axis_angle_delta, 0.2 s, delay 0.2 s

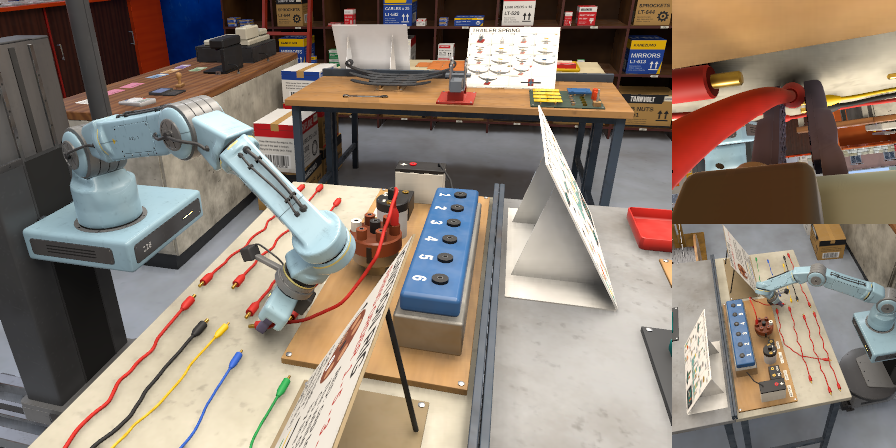R 584 -277 18, -56 -5 -82, 8 -100 0, 14. Base. Camera 943 -998 575, -27 86 -43, 96 29 -3

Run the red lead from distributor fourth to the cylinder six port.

position: 1.4 0.3 5.7; rotation: 0.06 -1.00 0.00 7.7; gripper: 0.0
base: 0.0 0.0 0.0
